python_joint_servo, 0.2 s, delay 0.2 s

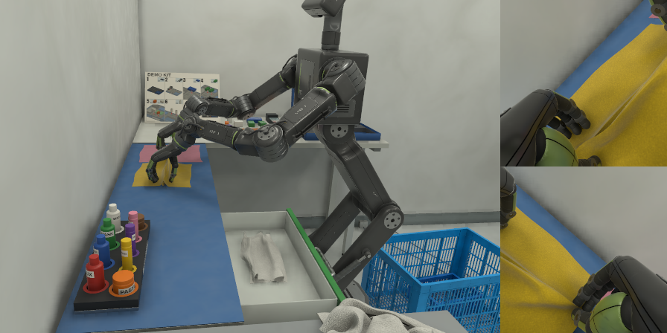R joints 47 23 -52 86 23 -70 43, 595 -109 846, 5 1 -100, 99 9 5, 0, tips 15 39 123, 20 54 125, 4 54 125, -13 50 122, -27 51 109. L joints 52 20 -63 76 28 -62 41, 606 70 816, 3 0 -100, -98 20 -3, 36, tips 15 -21 124, 21 -72 125, 4 -72 125, -13 -73 121, -28 -75 109. Torso joints 430. Base. Camera 558 1432 1321, -18 -93 -32, -98 17 5
right.servo_j([0.817, 0.408, -0.914, 1.508, 0.401, -1.227, 0.744])
right.gripper.move(0.000)
right.move_thumb(0.015, 0.039, 0.123)
right.move_index(0.020, 0.054, 0.125)
right.move_middle(0.004, 0.054, 0.125)
right.move_ring(-0.013, 0.050, 0.122)
right.move_little(-0.027, 0.051, 0.109)
left.servo_j([0.915, 0.343, -1.093, 1.330, 0.495, -1.074, 0.716])
left.gripper.move(0.036)
left.move_thumb(0.015, -0.021, 0.124)
left.move_index(0.021, -0.072, 0.125)
left.move_middle(0.004, -0.072, 0.125)
left.move_ring(-0.013, -0.073, 0.121)
left.move_little(-0.028, -0.075, 0.109)
torso.move(0.430)
base.move(0.000, 0.000, 0.000)

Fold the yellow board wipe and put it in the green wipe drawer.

right.servo_j([0.818, 0.407, -0.914, 1.505, 0.401, -1.226, 0.743])
right.move_thumb(0.016, 0.046, 0.121)
right.move_index(0.020, 0.050, 0.124)
right.move_middle(0.004, 0.053, 0.125)
right.move_ring(-0.013, 0.051, 0.122)
left.servo_j([0.913, 0.342, -1.094, 1.326, 0.494, -1.071, 0.716])
left.gripper.move(0.030)
left.move_thumb(0.015, -0.025, 0.124)
left.move_index(0.021, -0.068, 0.125)
left.move_middle(0.004, -0.071, 0.125)
left.move_ring(-0.013, -0.067, 0.121)
left.move_little(-0.028, -0.069, 0.109)
